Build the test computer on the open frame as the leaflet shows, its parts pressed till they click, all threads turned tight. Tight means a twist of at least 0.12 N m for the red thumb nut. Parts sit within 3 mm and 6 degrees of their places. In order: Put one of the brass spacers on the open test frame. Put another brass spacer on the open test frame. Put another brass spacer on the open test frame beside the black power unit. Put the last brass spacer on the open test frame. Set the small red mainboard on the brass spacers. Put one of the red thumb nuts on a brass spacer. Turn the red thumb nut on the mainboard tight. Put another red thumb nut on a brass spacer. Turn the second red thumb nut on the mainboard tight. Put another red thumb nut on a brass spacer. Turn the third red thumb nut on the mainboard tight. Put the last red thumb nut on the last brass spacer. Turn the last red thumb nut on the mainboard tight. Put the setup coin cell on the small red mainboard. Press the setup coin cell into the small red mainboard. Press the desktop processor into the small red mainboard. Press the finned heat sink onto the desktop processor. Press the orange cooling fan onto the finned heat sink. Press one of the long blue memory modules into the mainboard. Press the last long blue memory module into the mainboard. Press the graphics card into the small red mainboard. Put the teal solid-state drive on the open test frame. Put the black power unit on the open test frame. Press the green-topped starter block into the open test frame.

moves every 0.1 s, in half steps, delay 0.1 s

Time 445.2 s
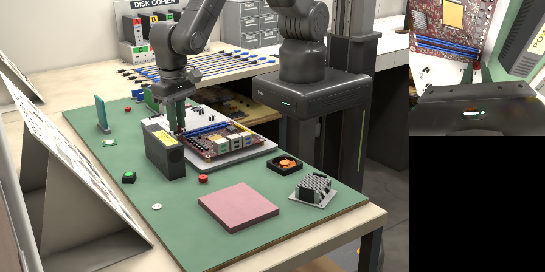C524 R479606499500600500433500426017e526472525

R501506502
hold
hold
R501500502500546500500
R501500502500590500500
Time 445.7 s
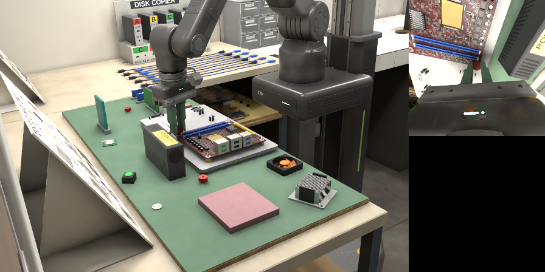C524 R479607499500600500433500426017e526472525

R501500502500608500500
R501500502500610500500
R501500502500608500500
R499500503500608500500
R499500503500610500500
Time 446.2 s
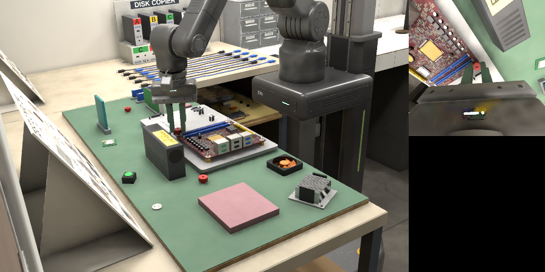C524 R479607499500600500401500511017e526472525

R499500503500610500500
R499500503500610500500
R499500503500610500500
R499500503500608500500
R499500503500608500500
